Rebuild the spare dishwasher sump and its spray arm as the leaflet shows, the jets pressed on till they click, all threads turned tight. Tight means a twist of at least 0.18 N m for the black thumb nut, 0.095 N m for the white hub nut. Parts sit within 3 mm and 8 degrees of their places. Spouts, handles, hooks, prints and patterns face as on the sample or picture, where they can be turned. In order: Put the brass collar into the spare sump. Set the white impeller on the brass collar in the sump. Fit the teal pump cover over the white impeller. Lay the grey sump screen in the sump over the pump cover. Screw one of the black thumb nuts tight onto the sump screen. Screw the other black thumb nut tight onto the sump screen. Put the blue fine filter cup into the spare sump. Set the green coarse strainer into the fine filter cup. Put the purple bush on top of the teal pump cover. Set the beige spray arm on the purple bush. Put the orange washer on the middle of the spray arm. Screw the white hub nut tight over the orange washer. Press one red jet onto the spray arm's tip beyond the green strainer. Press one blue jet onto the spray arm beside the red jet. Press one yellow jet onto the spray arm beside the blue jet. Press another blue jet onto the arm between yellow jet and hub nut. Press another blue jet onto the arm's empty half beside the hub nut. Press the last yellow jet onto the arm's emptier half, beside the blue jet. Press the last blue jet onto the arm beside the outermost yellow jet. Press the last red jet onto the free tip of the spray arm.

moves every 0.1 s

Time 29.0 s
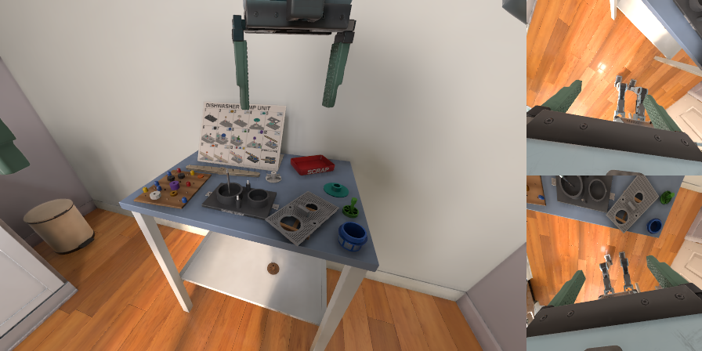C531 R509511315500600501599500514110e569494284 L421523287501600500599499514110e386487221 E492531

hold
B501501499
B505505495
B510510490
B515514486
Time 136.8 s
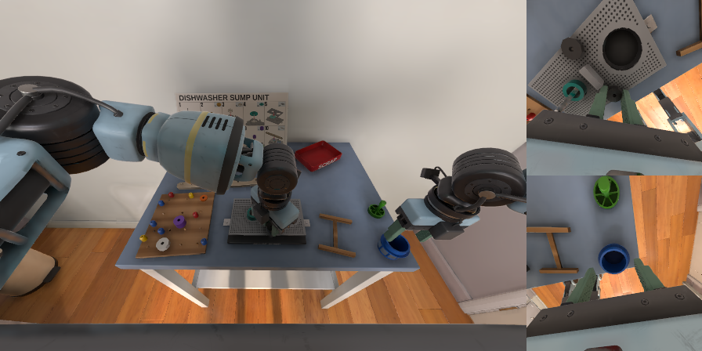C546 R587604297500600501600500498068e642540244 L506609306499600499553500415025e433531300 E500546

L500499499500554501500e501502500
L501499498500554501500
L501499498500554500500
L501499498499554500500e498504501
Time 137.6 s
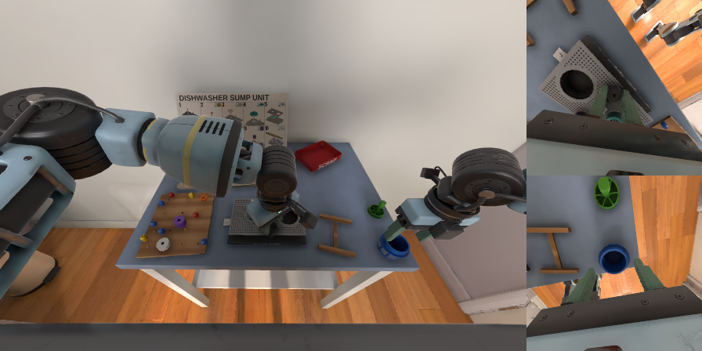C546 R587604297500600501600500498068e642541244 L506610306499600502413500450025e432534301 E500546

L500499498499555500500e498502500
L500499498499554500500
L500499498499554500500
L500499498500554500500e499501500
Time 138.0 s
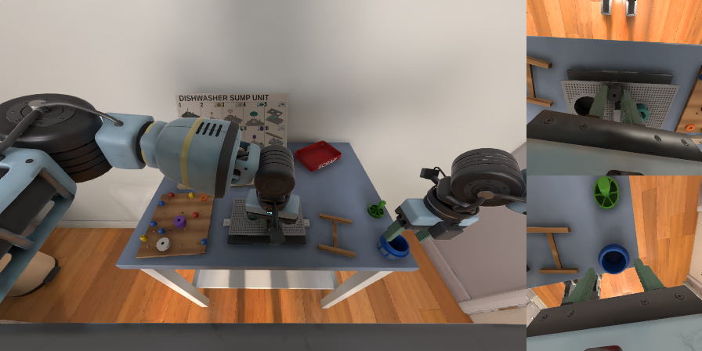C546 R587605297500600501600500498068e642541244 L506610306501600502402500519025e430536301 E500546

L500499498500550500500
L500499498500532501500
hold
hold
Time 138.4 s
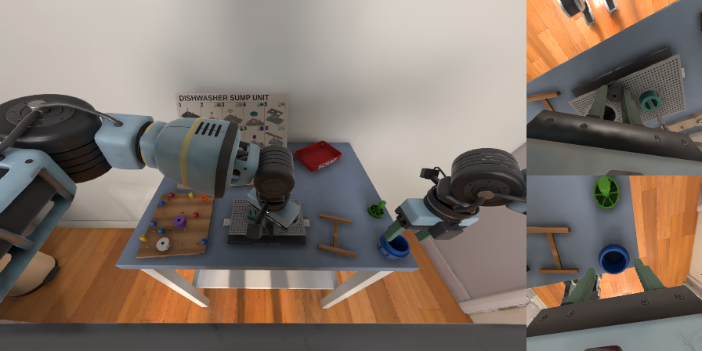C546 R587605297500600501600500498068e642541244 L506610306501600502422500563025e430536301 E500546

L500499498499500500500
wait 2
L500499498499499500510
L500499498499499500506
hold
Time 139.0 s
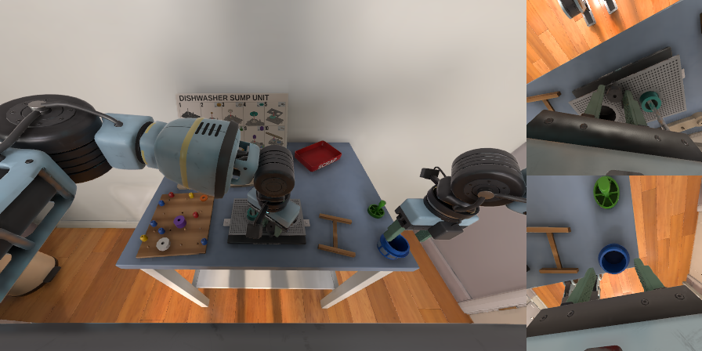C546 R587604297500600501600500498068e642541244 L506610306501600501422500563031e430536301 E500546

L500500500500500500500
L500499501
L500492500
L500485500500496500500
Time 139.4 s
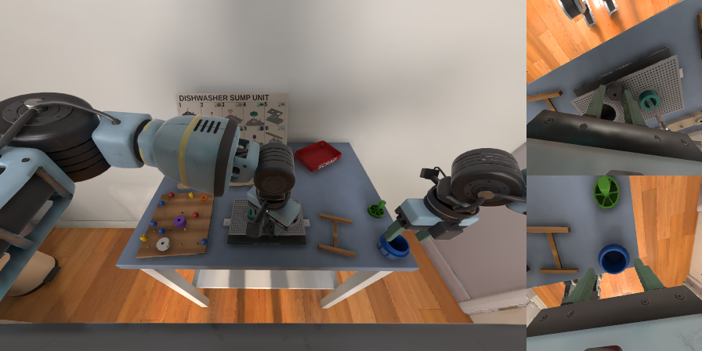C546 R587605297500600501600500498068e642541244 L506608306501600501422500562031e430536301 E500546

L500489500500478500500
L499496500500458500500e502492499
L500500500500449500500
L500500500500448500500
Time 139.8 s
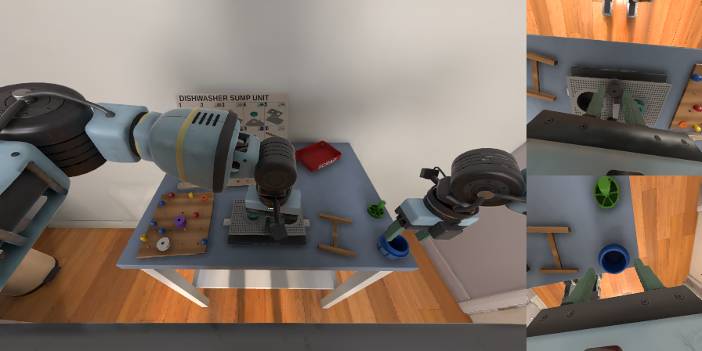C546 R587605297500600501600500498068e642541244 L506606306500600501400500507031e430533301 E500546

L500501500500448500500e503496500
L500500500500448500500
L500500500500447500500
L500499500500447500500e504494499
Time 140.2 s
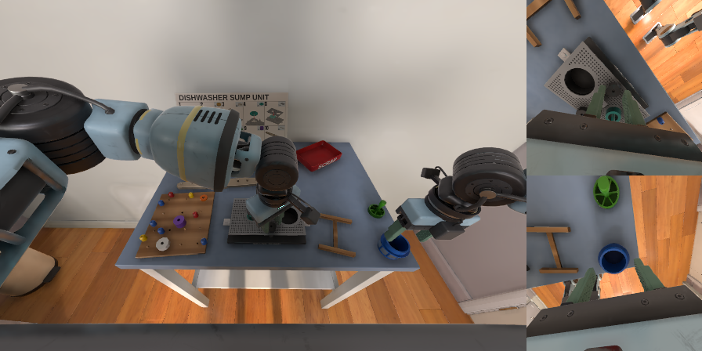C546 R587604297500600501600500498068e642541244 L506605306499600501425500434031e431531301 E500546

L500500500500448500500
L500500500500448500500
L500501500500447501500e503494499
L500500500500447501500
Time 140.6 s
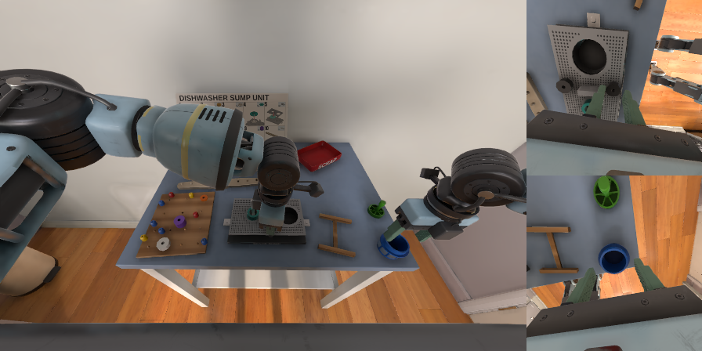C546 R587605297500600501600500498068e642541244 L506606306498600500494500400031e433529300 E500546

L500500500501448500500
L500500499500448500500e501494499
L500499500500447500500
L500500500500447500500
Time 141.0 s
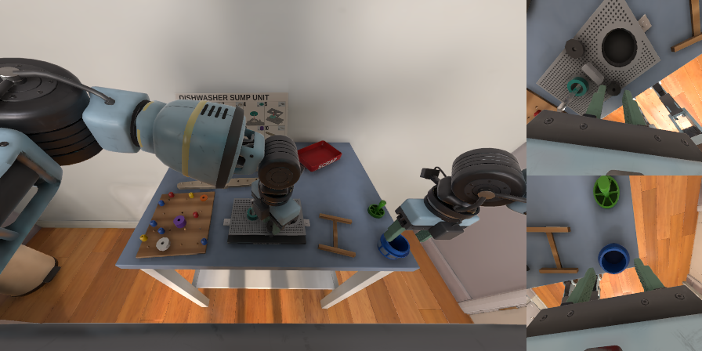C546 R587604297500600501600500498068e642541244 L506605306498600499566500425031e434526300 E500546

L500500500501448500500e501491498
L499500500501448500500
L500500500500448500500
L500500500500447500500e501492498
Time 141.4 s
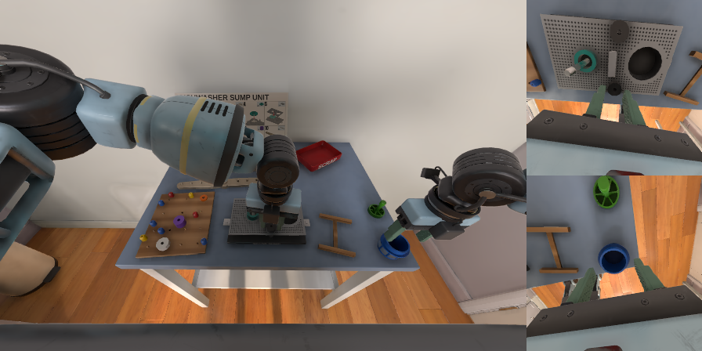C546 R587604297500600501600500498068e642541244 L506605306499600498600500493031e434524299 E500546

L500500500500447500500
L500500500500448500500e502489497
L500500500500448500500
L500502500501451500500
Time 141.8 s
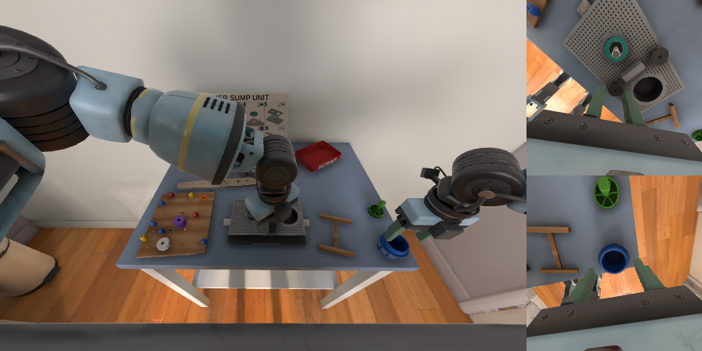C546 R587604297500600501600500498068e642541244 L506606306501600498576501565031e435519298 E500546

L500509500500469500500
L499514500500489500500
L500511500
L500504500
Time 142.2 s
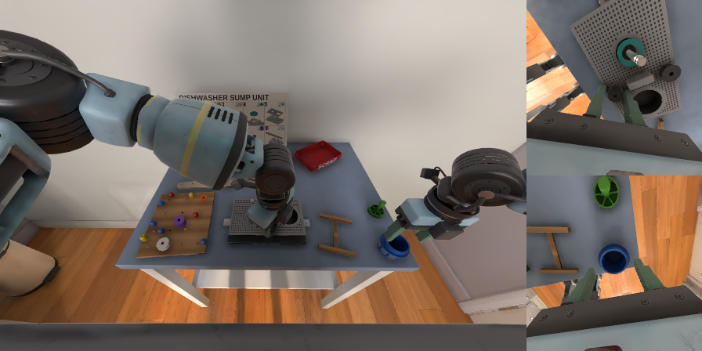C546 R587604297500600501600500498068e642541244 L506610306501600499562500578031e436521298 E500546

hold
L500500500500500500490
L500500500e502496499
hold
hold
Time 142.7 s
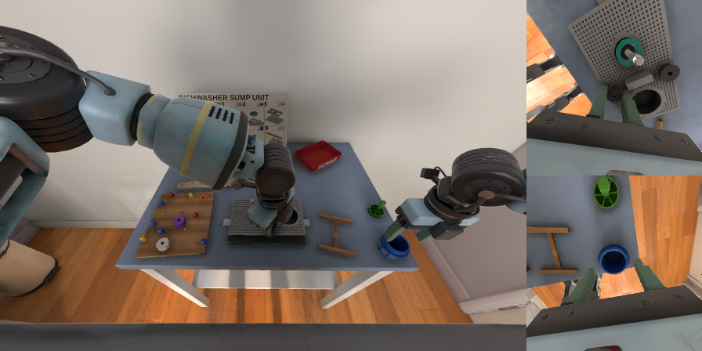C546 R587604297500600501600500498068e642541244 L506610306501600499562500578025e436520298 E500546

hold
hold
L499500498500523500500
L499500498500545500500
L499500499499554500500e497510503
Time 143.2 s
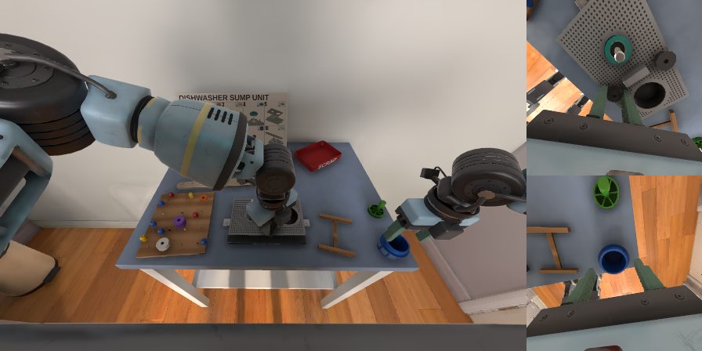C546 R587604297500600501600500498068e642541244 L506610306501600499584500554025e436522299 E500546

L499500499499554500500
L499500499500554500500e498509502
L499500499500555500500
L500500499499555501500e500505501
